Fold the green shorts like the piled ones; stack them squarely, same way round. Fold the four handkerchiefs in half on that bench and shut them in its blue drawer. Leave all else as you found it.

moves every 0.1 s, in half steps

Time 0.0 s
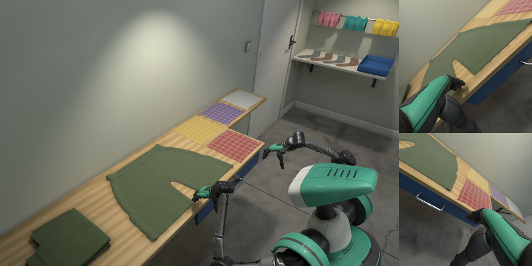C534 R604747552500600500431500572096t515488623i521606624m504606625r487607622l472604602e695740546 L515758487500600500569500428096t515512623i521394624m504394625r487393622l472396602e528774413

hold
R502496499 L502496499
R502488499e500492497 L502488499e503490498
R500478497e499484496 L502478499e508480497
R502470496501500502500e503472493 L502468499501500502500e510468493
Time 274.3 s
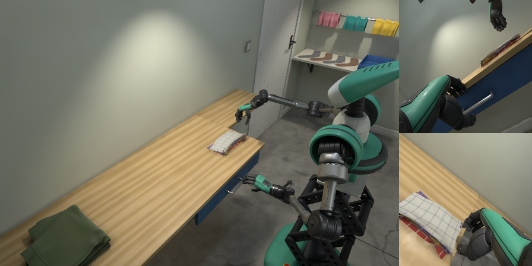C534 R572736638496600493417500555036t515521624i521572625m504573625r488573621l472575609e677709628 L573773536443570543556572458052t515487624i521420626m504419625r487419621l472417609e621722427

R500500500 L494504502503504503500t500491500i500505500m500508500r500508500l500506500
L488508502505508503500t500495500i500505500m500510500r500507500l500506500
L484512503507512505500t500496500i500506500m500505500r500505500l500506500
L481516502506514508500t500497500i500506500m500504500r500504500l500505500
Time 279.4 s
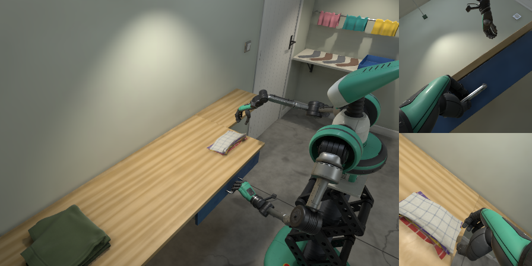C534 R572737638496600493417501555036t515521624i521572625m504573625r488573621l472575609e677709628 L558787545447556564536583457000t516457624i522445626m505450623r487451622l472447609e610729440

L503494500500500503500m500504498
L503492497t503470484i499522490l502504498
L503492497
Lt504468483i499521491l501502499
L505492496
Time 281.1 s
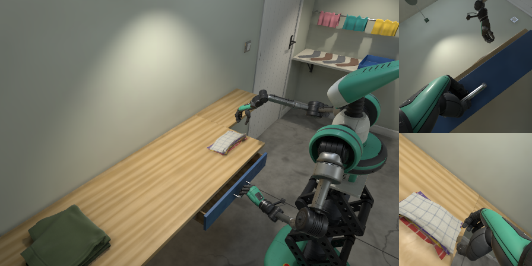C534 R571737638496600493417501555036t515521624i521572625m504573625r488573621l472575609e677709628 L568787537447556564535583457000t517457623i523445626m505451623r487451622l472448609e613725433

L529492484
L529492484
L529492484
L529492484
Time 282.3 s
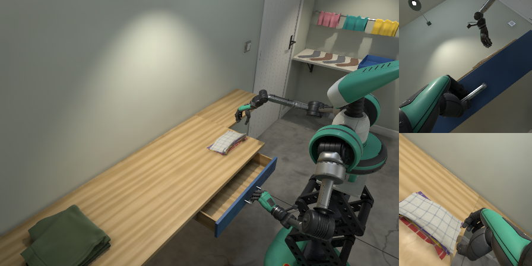C534 R571737638496600493417501555036t515521624i521572625m504573625r488573621l472575609e677709628 L581787527447556564535583457000t516457624i523445626m505451623r487451622l472448609e616720427

L530492486
L530490486
L530490486
L530492486
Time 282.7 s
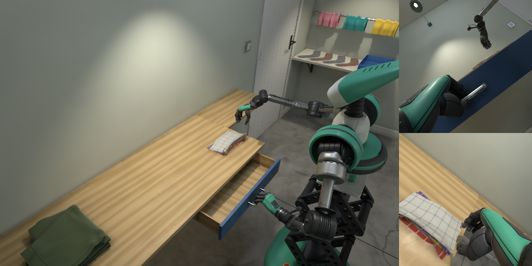C534 R571737638496600493417501555036t515521624i521572625m504573625r488573621l472575609e677709628 L586787524447556564535583457000t516457624i523445626m505451623r487451622l472448609e617718426

L530492486
L530490486
L530490486
L528490487
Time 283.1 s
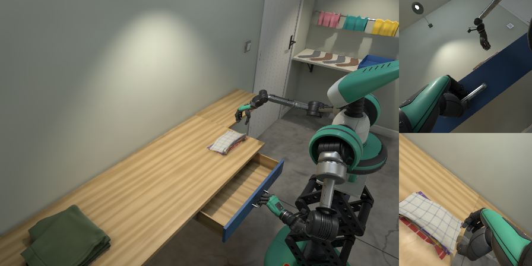C534 R571737638496600493417501555036t515521624i521572625m504573625r488573621l472575609e677709628 L590787520447556563535583457000t516457624i523445626m505452623r487451622l472448609e618717424

L525490490
L521492493
L517492496501502502500
hold
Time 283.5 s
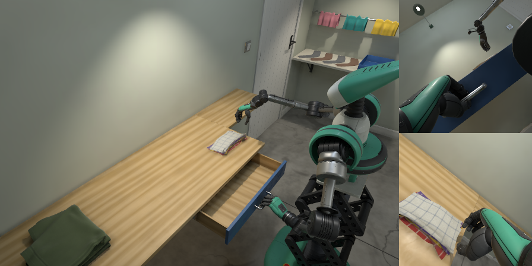C534 R571737638496600493417501555036t515521624i521572625m504573625r488573621l472575609e677709628 L593787518447556564535583457000t516457624i523445626m505452623r487451622l472448609e618716423

hold
hold
L511490501
L514490499
L517490496
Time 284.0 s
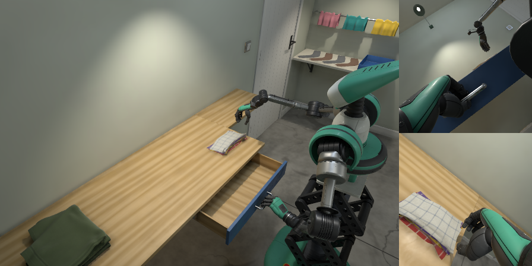C534 R571737638496600493417501555036t515521624i521572625m504573625r488573621l472575609e677709628 L593787518447556564535583457000t516457624i523446626m505452623r487451622l472448609e618716423

L517490496
L519490495
L519490495
L519490495
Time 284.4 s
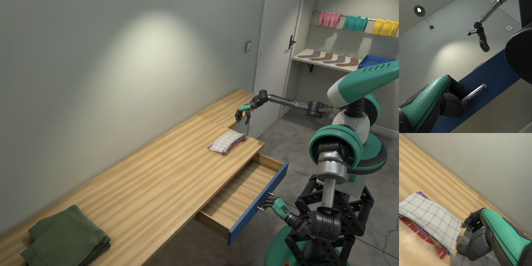C534 R571737638496600493417501555036t515521624i521572625m504573625r488573621l472575609e677709628 L595787516447556564535583457000t516457624i523446626m505452623r487451622l472448609e619716423

L517490496
L516490494
L518490493
L519490495
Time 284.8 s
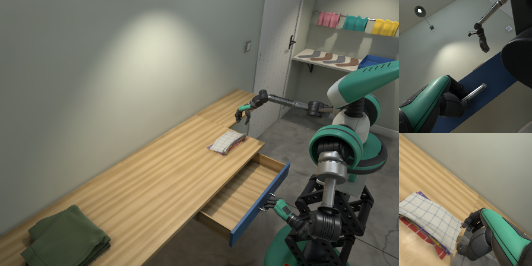C534 R571737638496600493417501555036t515521624i521572625m504573625r488573621l472575609e677709628 L597787515447556564535583457000t516457624i523446626m505452623r487451622l472448609e619715422

L519490495
L516490494
L516490494
L516490494
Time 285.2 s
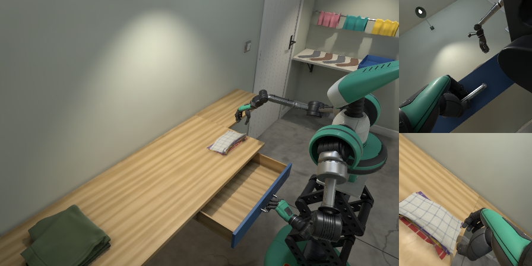C534 R571737638496600493417501555036t515521624i521572625m504573625r488573621l472575609e677709628 L599787513447556564535583457000t516457624i523446626m505452623r487451622l472448609e620715422

L518490493
L518490493
L518490493
L518490493
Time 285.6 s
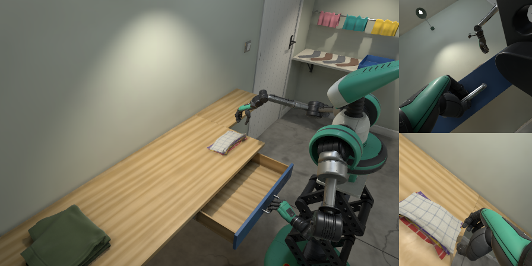C534 R571737638496600493417501555036t515521624i521572625m504573625r488573621l472575609e677709628 L601787511447556564535583457000t516457624i523446626m505452623r487451622l472448609e620714421

L518490493
L516490494
L516490494
L518490493
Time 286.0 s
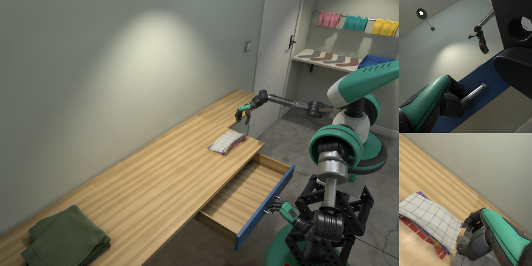C534 R571737638496600493417501555036t515521624i521572625m504573625r488573621l472575609e677709628 L603787510447556564535583457000t516457624i523446626m505452623r487451622l472448609e621714421

L518490493
L518490493
L518490493
L518490493
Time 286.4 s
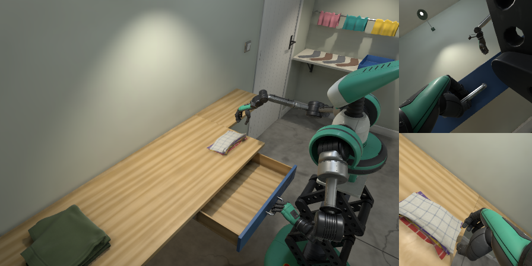C534 R571737638496600493417501555036t515521624i521572625m504573625r488573621l472575609e677709628 L605787509447556564535583457000t516457624i523446626m505452623r487451622l472448609e621713420

L516490494
L516490494
L518490493
L518490493
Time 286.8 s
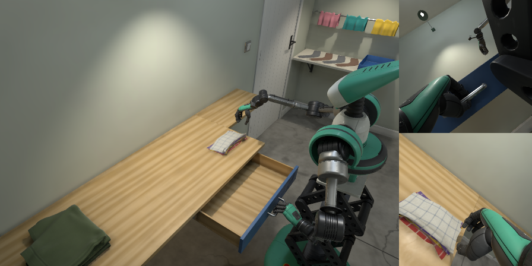C534 R571737638496600493417501555036t515521624i521572625m504573625r488573621l472575609e677709628 L607787507447556564535583457000t516457624i523446626m505452623r487451622l472448609e622713420

L518490493
L515490496
hold
hold
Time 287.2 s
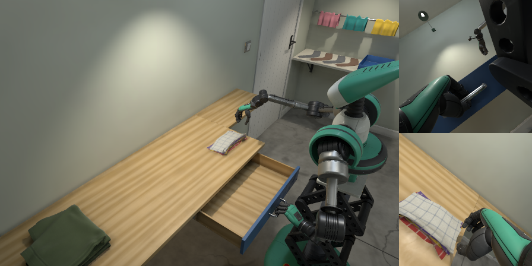C534 R571737638496600493417500555036t515521624i521572625m504573625r488573621l472575609e677709628 L609787506447556564535583457000t516457624i523446626m505452623r487451622l472448609e622713420

L503498500500500500500
hold
hold
L503496500
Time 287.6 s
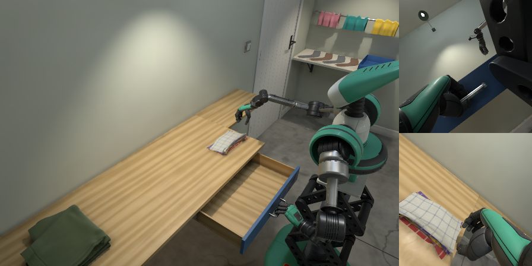C534 R572737638496600493417500555036t515521624i521572625m504573625r488573621l472575609e677709628 L609788506447556564535583457000t517456623i523446626m505452623r487451622l472448609e622713420

hold
L500500500
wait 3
Lt501480491i497514495m500501499
Lt500495498i499503499l500501500
Lt500501500i501500500m500499500r500499500l500499500
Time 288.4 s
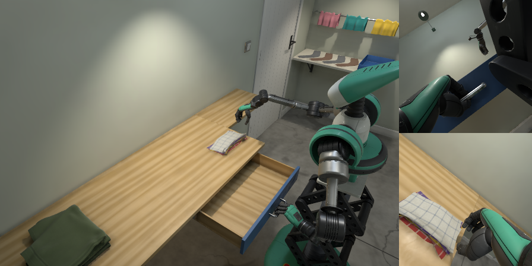C534 R572737638496600493417500555036t515521624i521572625m504573625r488573621l472575609e677709628 L609788506447556564535583457000t516456623i522444626m505451622r487451622l471448609e622713420

Lt500501500i501499500m500499500r500498500l500498500
L502498499t500501499i501499499m500498500r500497500l500497500
Lt500502499i500498499m500497500r500497500l500497500
Lt499507500i500494499m500492501r500492500l500494500
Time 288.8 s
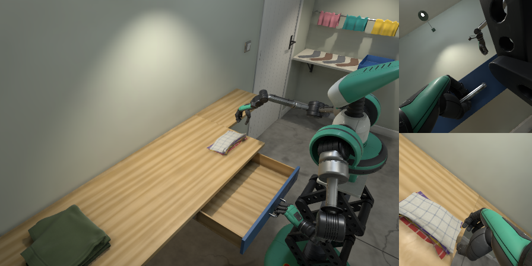C534 R572737638496600493417500555036t515521624i521572625m504573625r488573621l472575609e677709628 L609788506447556564535583457000t517459623i523443626m505449622r487449622l472446609e622713420

Lt499516501i499488499m500485502r500487500l500486500
Lt499515501m500485502r500484500
Li499494500l500491500
Lm499495501l501494500
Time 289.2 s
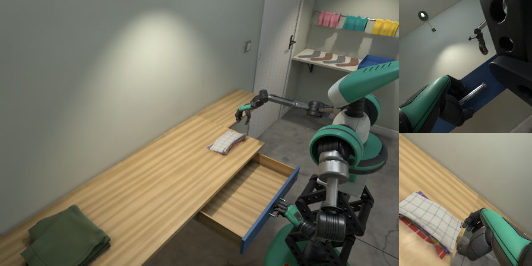C534 R572737638496600493417500555036t515521624i521572625m504573625r488573621l472575609e677709628 L609788506447556564535583457028t515474624i522431625m505433625r487432622l472431609e622713420

Li499500500
Li499500500
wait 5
L503498500
L506490498
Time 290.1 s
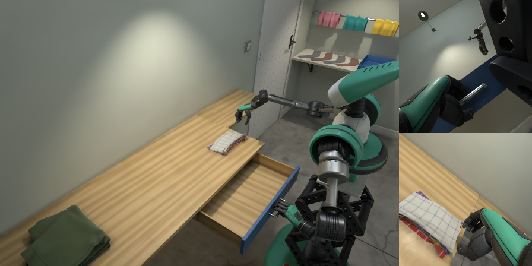C534 R572737638496600493417500555036t515521624i521572625m504573625r488573621l472575609e677709628 L609787506447556564535583457029t516475624i521431625m504431625r487431622l473428609e622713420

L509486495
L509486492
L511488491
L513488487
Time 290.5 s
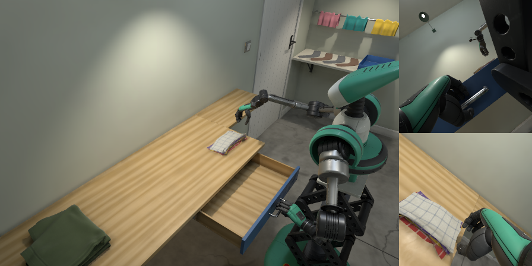C534 R572737638496600493417500555036t515521624i521572625m504573625r488573621l472575609e677709628 L611785504447556564535583457029t516475624i521431625m504431625r487431622l473428609e621711419

L513486484
L513486484
L510488487
L506492492
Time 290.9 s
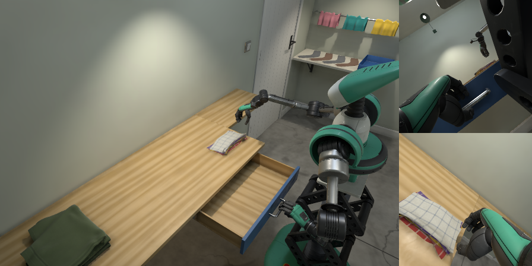C534 R572737638496600493417500555036t515521624i521572625m504573625r488573621l472575609e677709628 L613782501447556564535583457029t516475624i521431625m504431625r487431622l473428609e621708417

hold
hold
Rt500499500i500501500m500501500r500501500l500501500 L500488500t499502500i500498500m500498500r500498500l500498500
Rt500495500i500505500m500505500r500505500l500506500 L499472498t499507500i500493500m500492500r500492500l500493500
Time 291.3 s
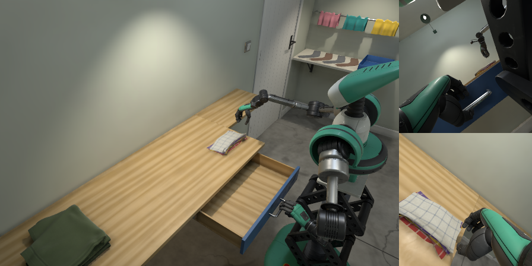C534 R572737638496600493417500555037t515521624i521573625m504573625r488573621l472575609e677709628 L614780501447556564535583457031t515476624i521430625m504430625r487430622l473427609e620707417

Rr500505500 L497452497t500509500i500492500m500491500r500491500l500492500
L495440497
L493434498i500497500
L490432500
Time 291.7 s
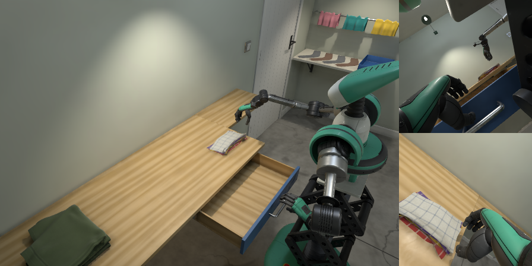C534 R572737638496600493417500555046t515517624i521577625m504577625r488578621l472581609e677709628 L612768500447556564535583456047t515484624i521423625m504422625r487422622l472420609e613699416

L475432513
L455438527
L444454539
L439470545500500500500
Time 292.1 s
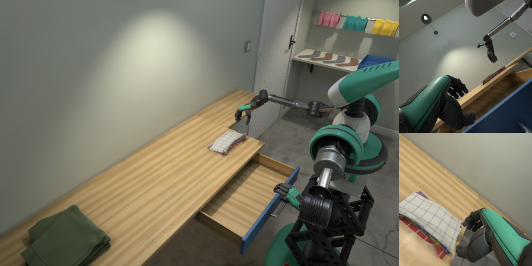C534 R572737638496600493417500555046t515517624i521577625m504577625r488578621l472581609e677709628 L605758505447556564535583456047t515484624i521422625m504422625r487421622l473420609e603689418

L439480548497500497500
L438486551496500495500
L438490554496500495500
L438492557496500495500
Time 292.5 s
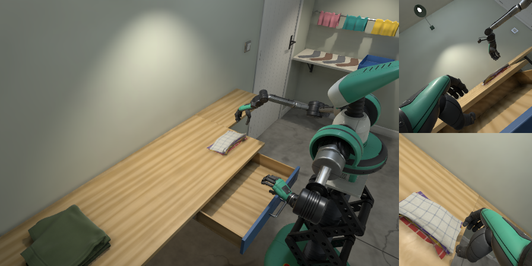C534 R572737638496600493417500555046t515517624i521577625m504577625r488578621l472581609e677709628 L590754517449559562538580454047t515484624i521422625m504422625r487421622l473420609e598687420

L439492558495500497500
L439492558495500497500
L440490560493498495500
L440488560492498494500
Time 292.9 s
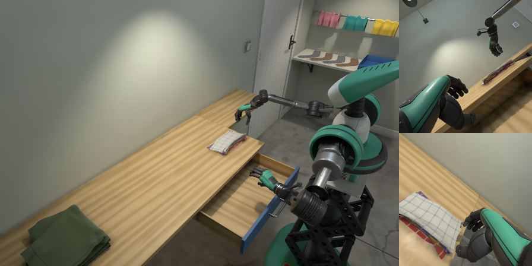C534 R572737638496600493417500555046t515517624i521577625m504577625r488578621l472581609e677709628 L578753529451564560541577451047t515484624i521422625m504422625r487421622l473420609e598690421

R500502497 L444486561490498488500
R500504497 L447482565487496485500
R499506496 L452478568484496484500
R499508496 L455476571484496484500
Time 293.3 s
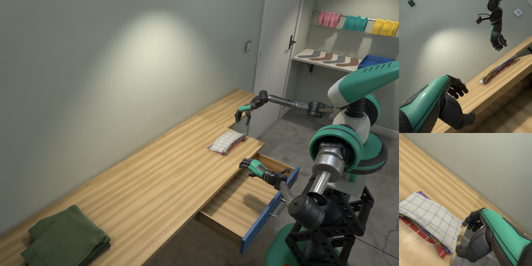C534 R572738638496600493417500555046t515517624i521577625m504577625r488578621l472581609e677709628 L567750542457574552549567445047t515484624i521422625m504422625r487421622l472420609e598698423

R501510494 L459474576486496483500
R501510494 L460474577485496481500
R499510493 L461478579483498483500
R499510493 L463482577483498483500
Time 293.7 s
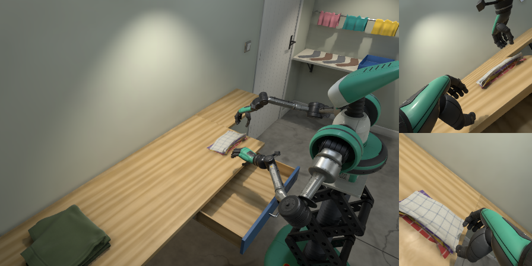C534 R572740636496600493417500555046t515517624i521577625m504578625r488578621l472581609e677710627 L559745558466584543558554439047t515484624i521422625m504422625r487421622l472420609e594711435

R499512493 L464486576483498483500
R499510493 L466490572485496481500e457526590
R499510493 L466494569483498480500
R499510493498498501500 L467498566482500478500
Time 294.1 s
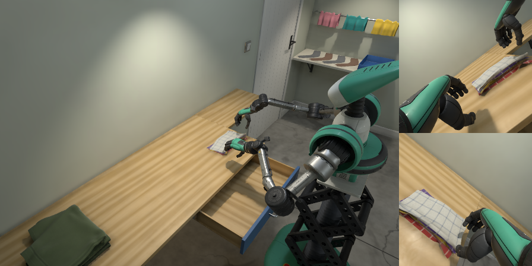C534 R571742635496600493417500555046t515517624i521577625m504578625r488578621l472581609e677711626 L552744572478592532566538435047t515484624i521422625m504422625r487421622l472420609e585717453

R501512494498496501500 L468500568481500477500
R501510494 L469500567481500477500
R501510494500496500500 L470500564482500478500
R499510493498496501500 L473504561482500478500
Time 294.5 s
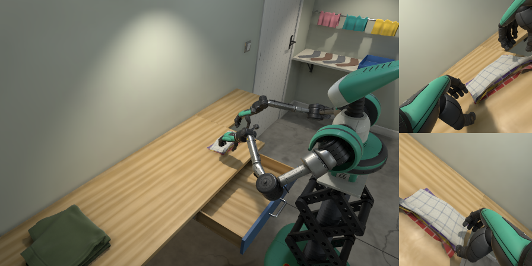C534 R571745634496600492415500553046t515517624i521577625m504578625r488578621l472581609e678713626 L546745586494598518570517431047t515484624i521422625m504422625r487421622l472420609e579717473

R499510493 L476506556483498480500
R501508494498498501500 L480506548486498483500
R501506494 L485504536490500488500
R502504496500498500500 L491502523494500492500
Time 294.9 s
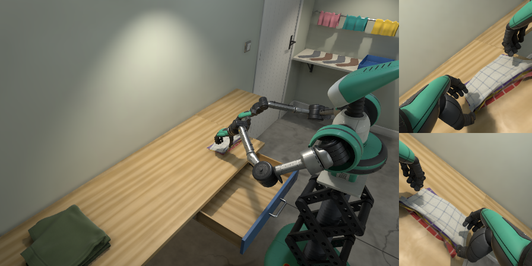C534 R571746633495600491414500552046t515517624i521577625m504578625r488578621l472581609e679713626 L543746594506599509571502430047t515484624i521422625m504422625r487421622l472420609e577714490

R500502497 L495502512496500495500
hold
hold
hold
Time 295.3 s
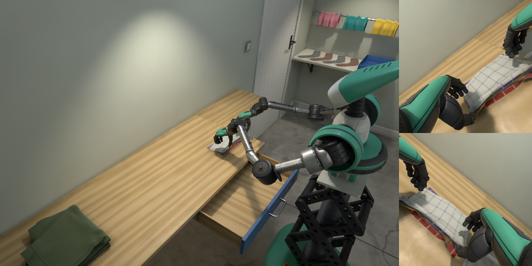C534 R571747632495600492414500551046t515517624i521577625m504578625r488578621l472581609e679714626 L543746595508599507571500430047t515484624i521422625m504422625r487421622l472420609e577713492

R503502497503500503500t500495500i500505500m500505500r500505500l501504500 L502502499503498503500t500505500i500495500m500495500r500495500l500495500
R505506493505502506500t500494500r500506500l501503500 L503506497505498506500
R508514491506502508500l500503500 L503512497506498511500l500496500
R510518490509502511500i500502500m500502500l500502500 L503516497507498512500
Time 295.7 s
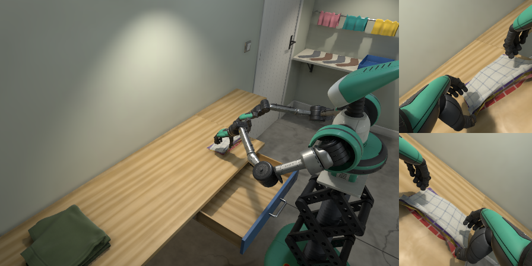C534 R572749631491599495415495552056t515511624i521582625m504582625r488583621l472584609e681715626 L543748595502599511572506431056t515489624i521418625m504417625r487417622l472415609e578715490

R511524491510504512500 L506520498509496514500
R508526491509504514500 L506524498510496515500
R503528495506502511500 L504526499
R502528499 L502528499503500503500
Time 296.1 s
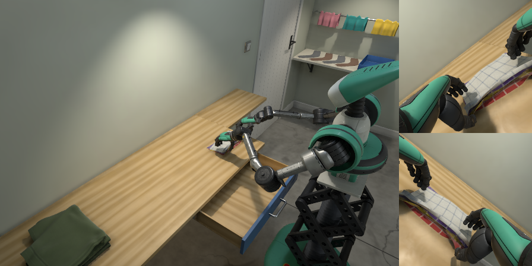C534 R573754630483598501416485553057t515511624i521583625m504583625r488584621l473586609e687719624 L543753595494599516573515433057t515489624i521417625m504417625r487417622l472415609e580718487

R500526500 L500526500
R500524500 L498526501
R497518500 L498518501
R498512501 L500512500
